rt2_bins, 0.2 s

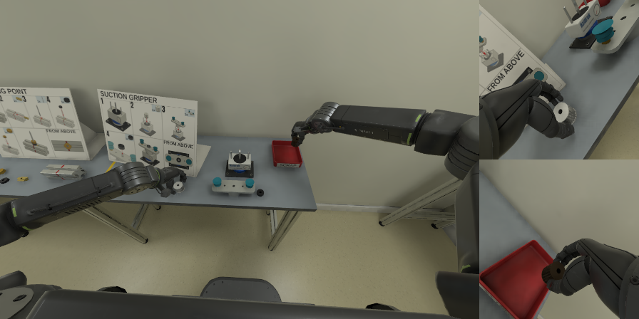R 647 -210 102, 0 0 -100, 99 15 0, 27, tips 12 18 104, 20 58 105, 5 58 105, -8 35 47, -18 35 43. L 447 255 26, -1 0 -100, -96 29 1, 45, tips 13 -10 105, 20 -68 105, 5 -68 106, -8 -34 56, -18 -33 50. Base. Head 3 49. Camera 132 4 554, 66 3 -75, 5 -100 0

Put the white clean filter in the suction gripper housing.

0 128 128 128 128 128 128 216 128 128 128 128 128 128 128 128 128 128 128 128 128 128 128 128 128 128 128 128 128 111 128 128 128 128 128 128 128 128 128 128 128 128 128 128 128 128 128 128 128 128
